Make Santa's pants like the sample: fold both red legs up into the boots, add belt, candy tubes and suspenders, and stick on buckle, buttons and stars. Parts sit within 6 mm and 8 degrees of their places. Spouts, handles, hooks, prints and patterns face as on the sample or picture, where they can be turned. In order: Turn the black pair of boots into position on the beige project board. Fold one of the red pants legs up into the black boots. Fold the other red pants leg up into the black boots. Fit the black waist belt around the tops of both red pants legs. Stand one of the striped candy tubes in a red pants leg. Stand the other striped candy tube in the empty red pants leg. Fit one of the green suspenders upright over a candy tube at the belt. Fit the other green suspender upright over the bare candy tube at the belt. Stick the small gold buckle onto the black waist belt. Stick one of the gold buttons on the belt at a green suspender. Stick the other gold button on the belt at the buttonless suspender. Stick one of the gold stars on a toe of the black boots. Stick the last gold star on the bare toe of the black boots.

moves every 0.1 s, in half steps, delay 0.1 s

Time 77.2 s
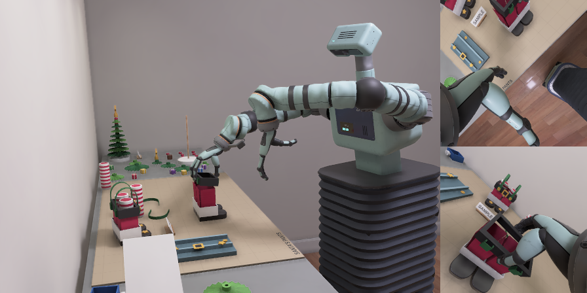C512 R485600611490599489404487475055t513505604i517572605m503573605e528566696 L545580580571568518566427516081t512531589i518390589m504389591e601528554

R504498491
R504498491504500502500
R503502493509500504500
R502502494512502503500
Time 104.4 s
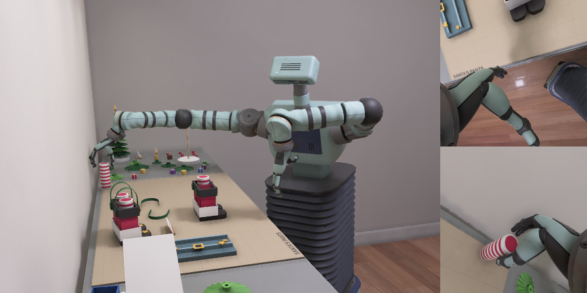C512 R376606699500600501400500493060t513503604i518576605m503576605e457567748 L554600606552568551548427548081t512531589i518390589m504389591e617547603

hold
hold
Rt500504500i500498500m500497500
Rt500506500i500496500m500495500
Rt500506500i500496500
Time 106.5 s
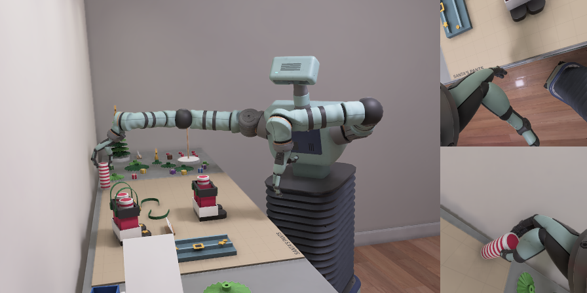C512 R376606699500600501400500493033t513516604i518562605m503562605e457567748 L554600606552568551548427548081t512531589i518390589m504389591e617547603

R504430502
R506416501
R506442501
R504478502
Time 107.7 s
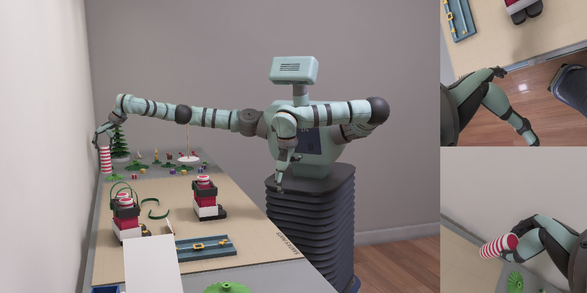C512 R383584692499600500400499492033t513516604i518562605m503562605e458560745 L559597605546577543560437549081t512531589i518390589m504389591e630546602

R570434443501496498500 L543472497484516528500
R568440442 L541474496484516528500
R571446441498496499500 L543474497486516529500
R574454438500496500500 L542476499486516527500
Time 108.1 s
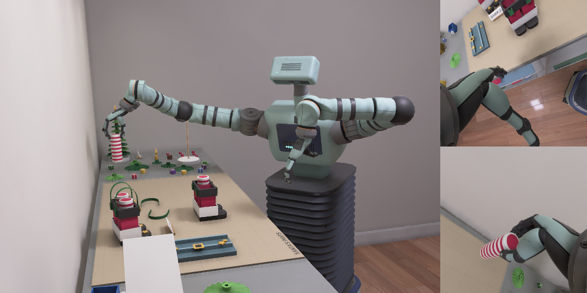C512 R400570677500600500401500490033t513516604i518562605m503561605e458557739 L569592603530592526579461546081t512531589i518390589m504389591e649547604

R580464436500496500500 L527482498491510516500
R580476434 L511492500
R579488434501496498500
R579494432501496498500
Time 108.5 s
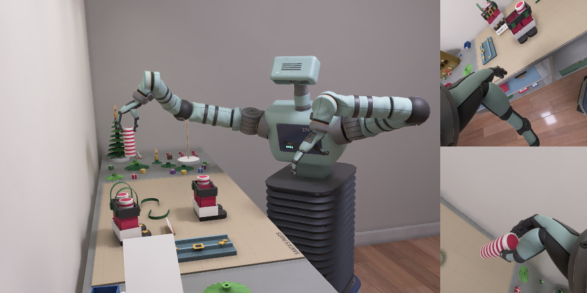C512 R417565663500600501401500487033t513516604i518562605m503561605e458555730 L572590603524595521584468544081t512531589i518390589m504389591e655548605

R582494431500496500500
R586494432500496500500
R586496432
R584496432498496499500
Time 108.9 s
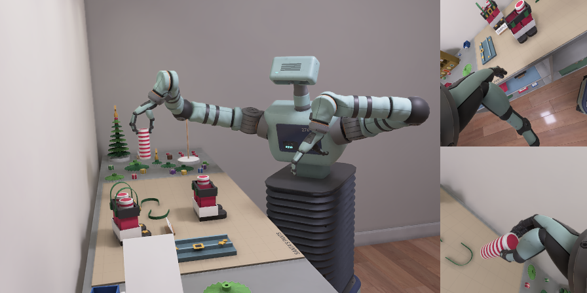C512 R432565649499600501401499485033t513516604i518562605m503561605e460553718 L572590603525595521584468544081t512531589i518390589m504389591e655548605

R584496432
R584496432501496498500
R584496432
R584496432498496499500e539476434
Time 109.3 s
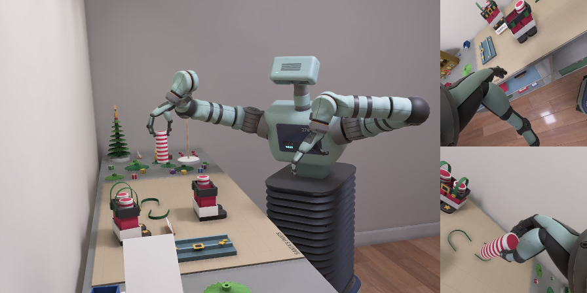C512 R450565633500600502402500482033t513516604i518562605m503561605e466548704 L572590603525595521584468544081t512531589i518390589m504389591e655548605

R583494433
R583494433500496500500
R581498433500496500500
R581498433
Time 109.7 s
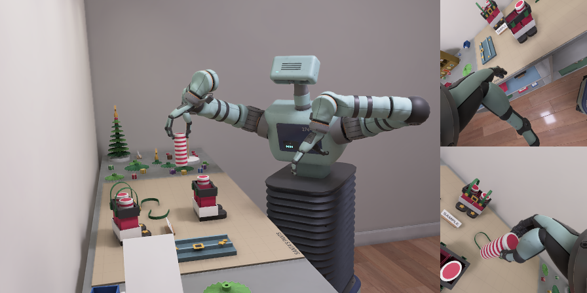C512 R468565617500600502402500480033t513516604i518562605m503561605e477543690 L572590603525595521584468544081t512531589i518390589m504389591e655547605

R580500436498496499500
R573508442e563518434
R549540462499496502500e533538458
R522568485499496502500
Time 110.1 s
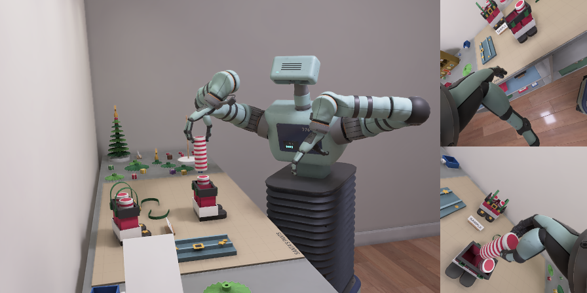C512 R485567603500600502403500478033t513516604i518562605m503561605e489546677 L572590603525595521584468544081t512531589i518390589m504389591e655548605

R507546499
R500514504
hold
hold
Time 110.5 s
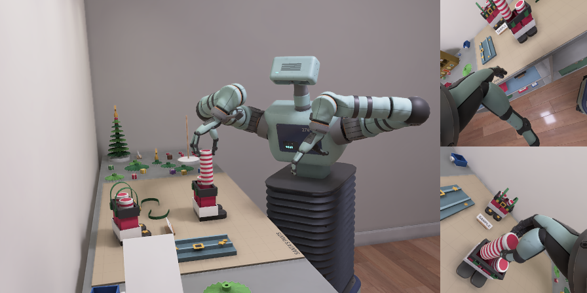C512 R486576602499600501403500476033t513516604i518562605m503561605e487549677 L572590603525595521584468544081t512531589i518390589m504389591e655547605

hold
hold
hold
hold
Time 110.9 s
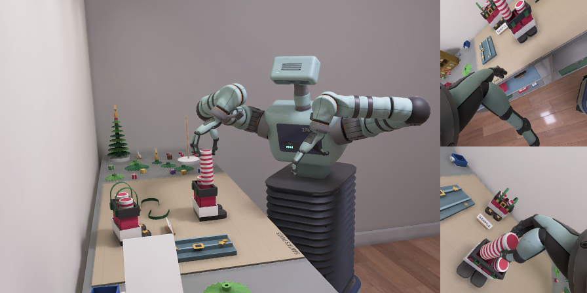C512 R486576602499600501403500476033t513516604i518562605m503561605e487549677 L572590603525595521584468544081t512531589i518390589m504389591e655548605

hold
hold
R499496506 L499496502
R497496507 L497496503
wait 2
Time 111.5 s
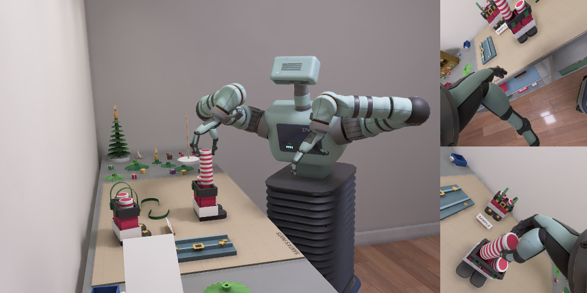C512 R485576602499600501403500476033t513516604i518562605m503561605e487549678 L572590603525595521584468544081t512531589i518390589m504389591e654547605

hold
R502508505
R500520504
R500526504t500513497
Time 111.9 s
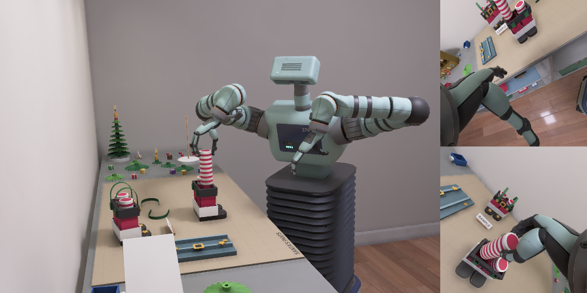C512 R486578602499600501403500476033t513516604i518562605m503561605e486550678 L572590603525595521584468544081t512531589i518390589m504389591e654547605

R500532504
R500548504
R501562503
R501568503
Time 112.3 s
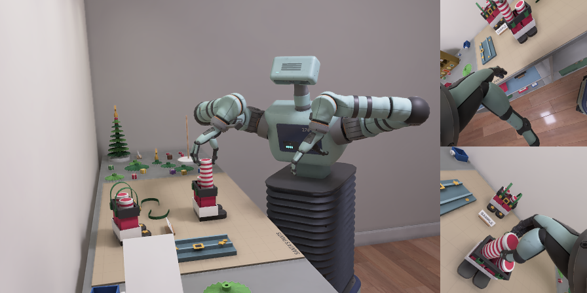C512 R486588602499600501403500476033t513516604i518562605m503561605e484556678 L572590603525595521584468544081t512531589i518390589m504389591e654547605

R500564504
R500546504
R500526504
R501510503
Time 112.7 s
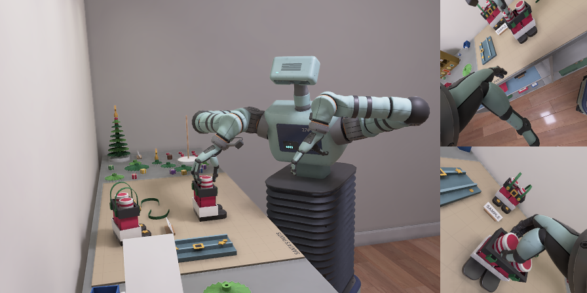C512 R486601602499600501403500476033t513516604i518562605m503561605e482562678 L571590603525595521584468544081t512531589i518390589m504389591e654547605

hold
hold
Rt500510499i499494499m500496499
Rt500504500i500498500m500499500
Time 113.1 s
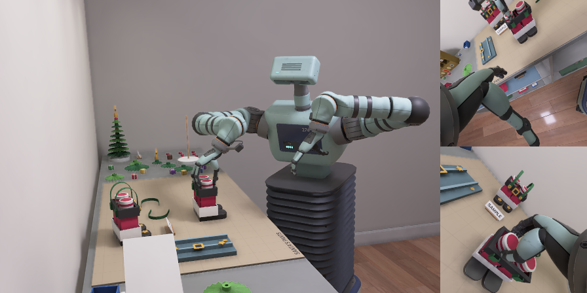C512 R485601602499600501403500476033t513515604i518562605m503561605e483563678 L572590603525595521584468544081t512531589i518390589m504389591e654547605

Rt500499500i500501500m500501500
Rt500499500i500501500
Rt500498500i500502500m500502500
R500496504t500498500i500502500m500503500
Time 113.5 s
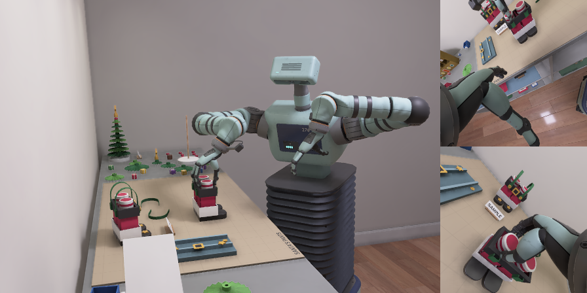C512 R486601602499600501403500476038t513513604i518564605m503563605e483563678 L572590603525595521584468544081t512531589i518390589m504389591e654547605

Rt500495500i500506500m500507500
Rt500493500i500508500m500509500
Rt500495500
Rt500497500
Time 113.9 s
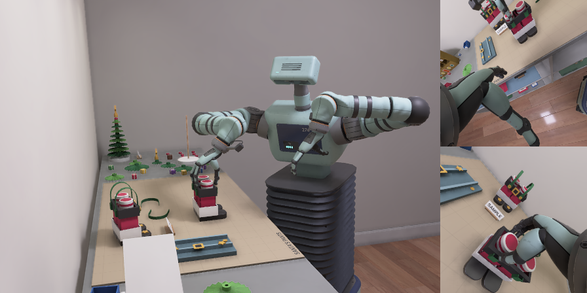C512 R485601602499600501403500476052t512507604i518571605m503572605e482563678 L572590603525595521584468544081t512531589i518390589m504389591e654547605

hold
hold
R501490503
R501458503
R500430504
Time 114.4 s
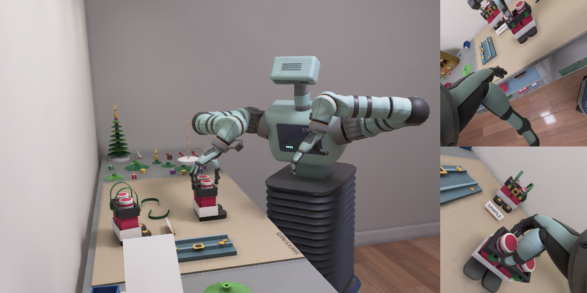C512 R486598602499600501403500476053t512507604i518572605m503573605e483561678 L571590603525595521584468544081t512531589i518390589m504389591e654548605

R500446504
R500478504
L499498502
hold
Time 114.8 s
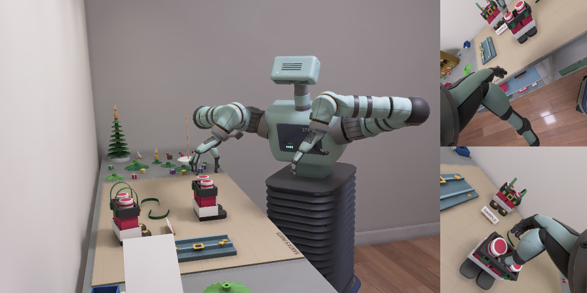C512 R486591602499600501403500476053t512507604i518572605m503573605e484557678 L572590603525595521584468544081t512531589i518390589m504389591e654548605

hold
hold
hold
B500501495
B501504487
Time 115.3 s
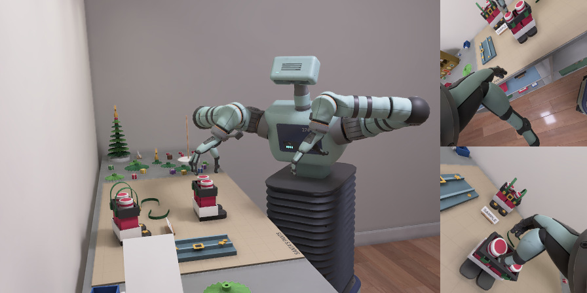C512 R484591603499600501403500477053t512507604i518572605m503573605e483557679 L570590603525595521584468543081t512531589i518390589m504389591e654547605

B502508478
B502510470
B503513462
B504515454
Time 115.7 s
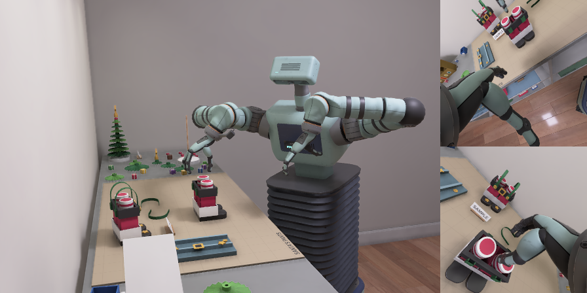C512 R476591612500600501401500487053t512507604i518572605m503573605e482557686 L561590603527595518588468535081t512531589i518390589m504389591e646548597

B505518446
B505520439
B506521434
B507523429
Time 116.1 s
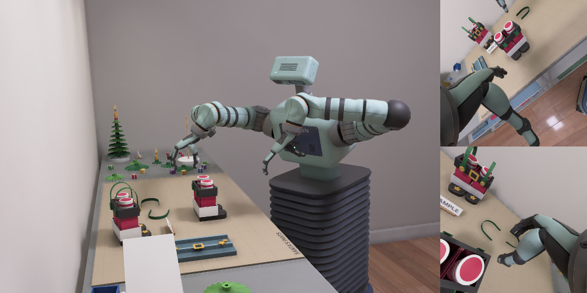C512 R463591627500600501400500503053t512507604i518572605m503573605e482557701 L546590604529595514593468520081t512531589i518390589m504389591e627548584

R501496503 B507524425
B507525422
B507526420
B508527419
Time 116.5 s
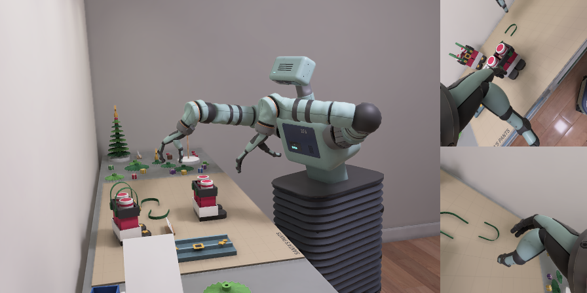C512 R450591653500600501404500527053t512507604i518572605m503573605e486557720 L525590611532595507595468497081t512531589i518390589m504389591e599548573

B508526420
B507525421
B507525423
B507524425
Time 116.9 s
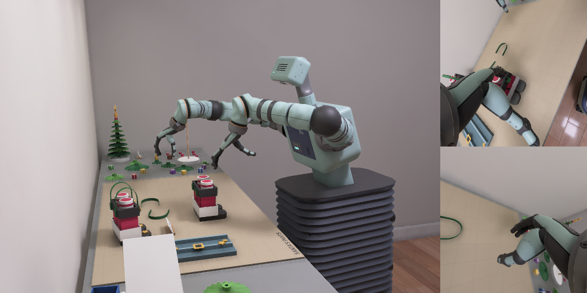C512 R443591682500600501413500549053t512507604i518572605m503573605e494557738 L506590623533595499591468475081t512531589i518390589m504389591e568548568

B506523430
B506521435
B505519441
B504517448
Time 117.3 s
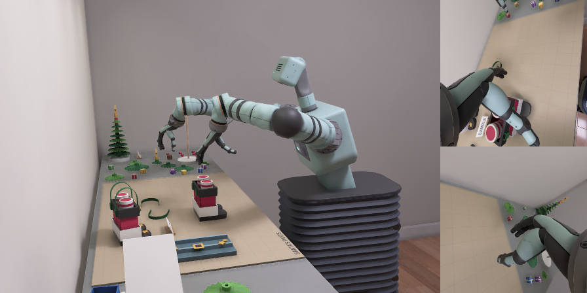C512 R443591709501600501426500567053t512507604i518572605m503573605e504557752 L492590638532595491583468455081t512531589i518390589m504389591e542547570

B504515455
B503512463
B502509471
B502507480
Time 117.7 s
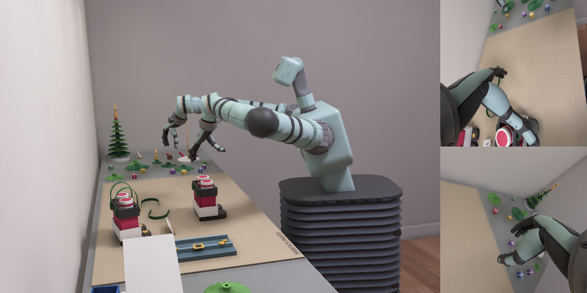C512 R445591721501600501434500575053t512507604i518572605m503573605e511557758 L486590646530595488578468447081t512531589i518390589m504389591e528547573

B501504489
hold
hold
hold
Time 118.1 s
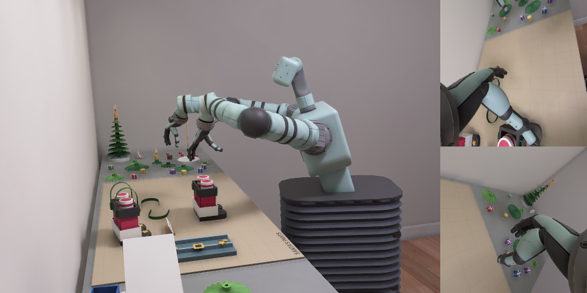C512 R446591723501600501434500576053t512507604i518572605m503573605e512557759 L486590647530595488578468446081t512531589i518390589m504389591e526547574

hold
hold
Li500501501m500501500
Lt500496504i498505505m499509504
Lt501490509i497511510m499547503
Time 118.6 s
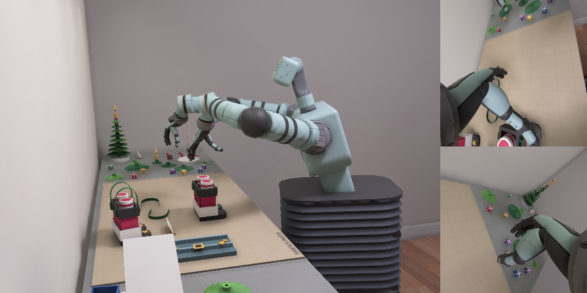C512 R446591723501600501434500576053t512507604i518572605m503573605e512557759 L486590647530595488578468446081t512531589i518390590m504389591e526548574

Lt503484512i496519513m501568484
Lt503484510i497514508m502560471
Lt499488506i498512505m503532468
Lt499493503
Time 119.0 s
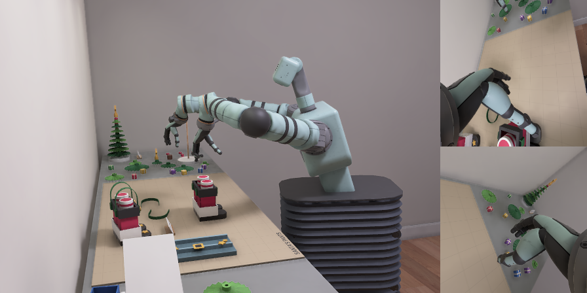C512 R446591723501600501434500576053t512507604i518572605m503573605e512557759 L486590647530595488578468446070t515516601i514408603m505458575e526547574

Lt498497501m500503493
Lm500501498
Li500497499
hold
hold
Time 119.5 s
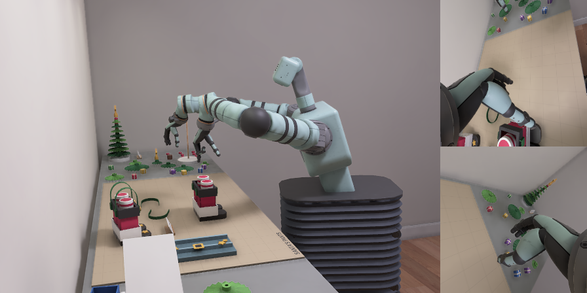C512 R446591723501600501434500576053t512507604i518572605m503573605e512557759 L486590647530595488578468446060t513511603i513412604m505464563e526547574

hold
R521492511499486502500 L486508503498484504500t500494502i500502501
R540488519500472504500 L467520505497468507500t500490499i500507500
R545488526500466504500 L460524507496464509500t500486495i500512494
R545490526499466502500 L460524507496464509500t500487489i500512490
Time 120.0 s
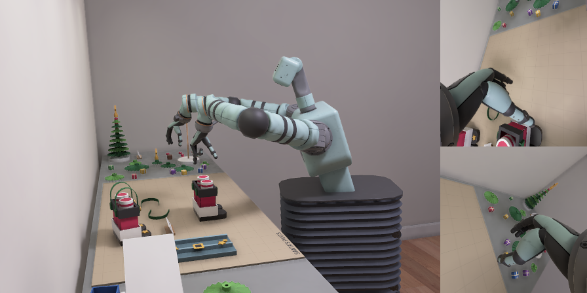C512 R452590726498600501423498563053t512507604i518572605m503573605e516558770 L479594647529595492587470462046t513501603i513420604m505464563e523548576

R544488523499466502500 L461524505496464509500t500489487i500511487
R545486522500464504500 L461526505496462509500t500490491i500510491
R545486522500464504500 L461526505498462510500t501489495i501510496
R544488523500466504500 L461524505498464510500t501490498i501510499
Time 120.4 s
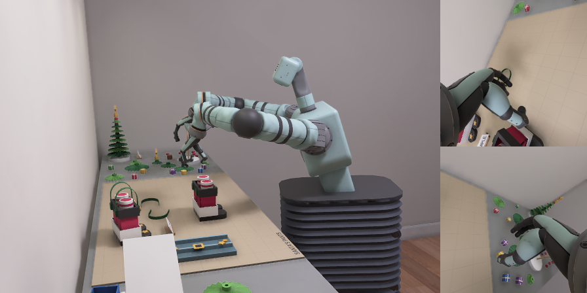C512 R461588731494600500409495541053t512507604i518572605m503573605e523560784 L470600649524597497596475489026t513487591i513434592m505464563e518549581

R544488523499466502500 L461524505496464509500t501489499i501510500
R544488523499466502500 L461524505496464509500t500496499i500505498m500500499
R544490523499466502500 L461524505496464509500t500504500i500502500m500500499
R541490522501470503500 L463524506496464509500t500502500i500502500m500499500
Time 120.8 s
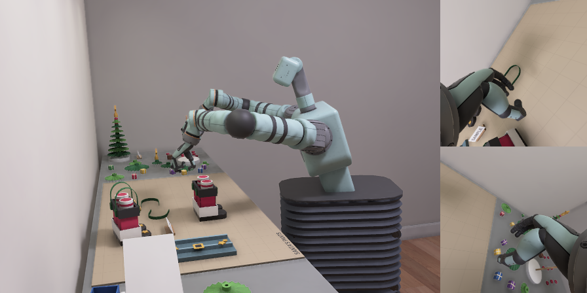C512 R470586736492600498402492516053t512507604i518572605m503573605e532563796 L461607650519598500597481516014t514480590i514443591m505464562e513551588

R525492513499482502500 L463524506496464509500t500499500m500500501
R509494504500494500500 L462526503496464509500
L460526502496464509500t501496500
L461526505496464509500t501494499i501506498m500500499
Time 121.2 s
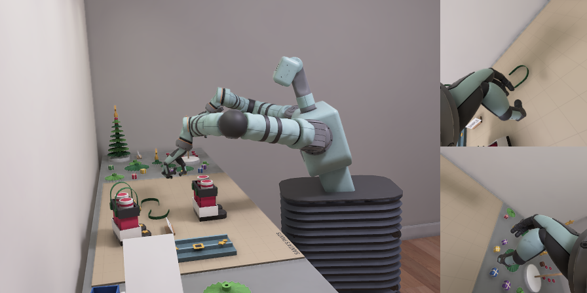C512 R473585737491600498401491508053t512507604i518572605m503573605e536564799 L451613651513599502590488543013t514479590i514444591m505464563e508553598

L463526506495464511500t502487495i503514493m500500497
L463524506495464511500t500499500i500501500m500500499
L461524505498464510500i499495502m500500501
L462526503498464510500
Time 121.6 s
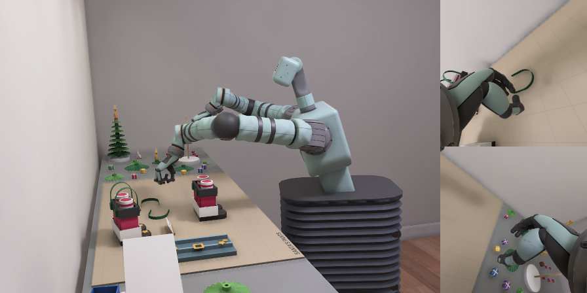C512 R473585737491600498401491508053t512507604i518572605m503573605e536564799 L443618652507600501577494563002t515472589i516451589m505464561e503556609

L462526503496464509500
L465522505497466507500
L481512503498478506500
L497502501
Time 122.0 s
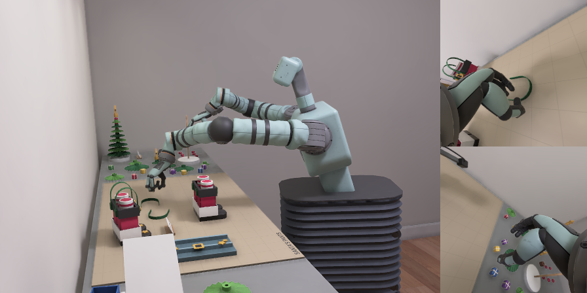C512 R473585737491600498401492508053t512507604i518572605m503573605e536564799 L435624653501600500558499581010t514476590i515445591m505464563e501562621

hold
L503496497
hold
R503498499
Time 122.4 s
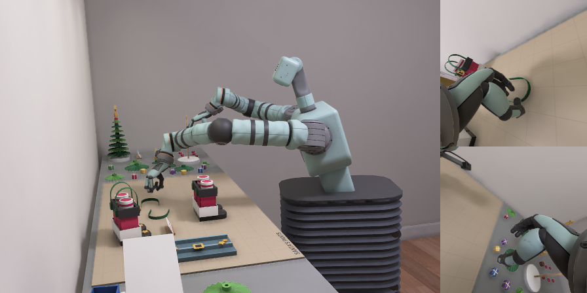C512 R473585737491600498401491508053t512507604i518572605m503573605e536564799 L435624653500600500557500582010t514476590i515445591m505464563e501562621

hold
hold
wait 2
R502496496
R500496496 L502498496
